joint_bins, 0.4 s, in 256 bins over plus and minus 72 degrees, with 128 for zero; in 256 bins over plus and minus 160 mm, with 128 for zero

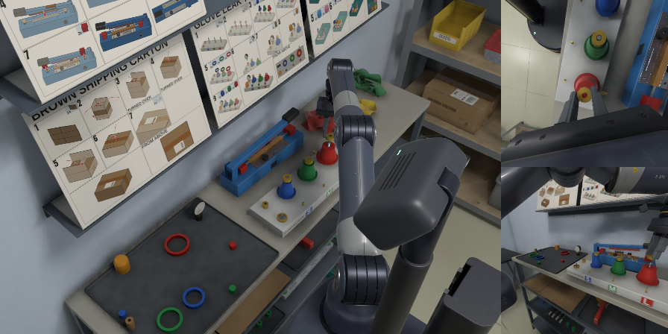R joints 51 70 21 2 103 -168, 451 -476 994, -12 21 -97, 89 46 -1, 25. Torso joints 541. Base. Camera -157 665 2114, 45 -54 -71, -77 -64 0

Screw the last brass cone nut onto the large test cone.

128 129 130 128 124 128 38 128 128 128 128
